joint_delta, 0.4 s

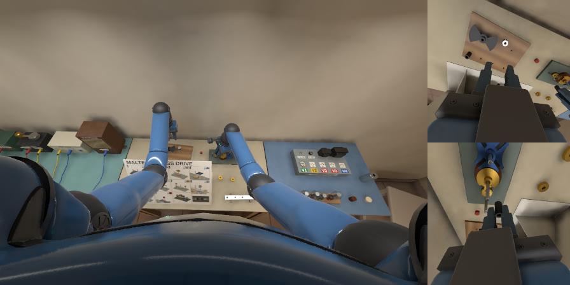R joints -20 26 57 18 -84 84, 522 19 96, -12 28 -95, -91 -41 0, 15. L joints 9 24 75 0 -102 4, 567 293 171, -4 0 -100, 23 -97 -1, 29. Torso joints 831. Base. Camera 97 5 941, 51 5 -86, 9 -100 0

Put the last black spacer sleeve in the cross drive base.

R527465601498431504486 L533490474492500442500 B500500500
